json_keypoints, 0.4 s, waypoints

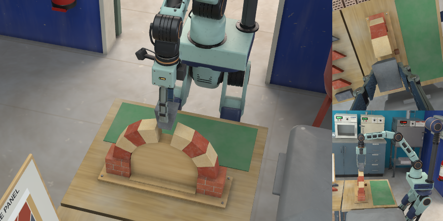R 608 0 298, -1 0 -100, -100 -1 1, 49. Base. Camera 1745 302 1372, -71 -19 -68, -27 96 1
{"arm": {"points": [609.2, -0.2, 418.2, 642.9, 0.7, 298.0, 573.9, 0.1, 298.5]}, "base": [0.0, 0.0, 0.000]}

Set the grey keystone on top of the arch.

{"arm": {"points": [610.2, 1.0, 401.2, 640.0, 1.9, 281.3, 580.5, 1.3, 281.2]}}
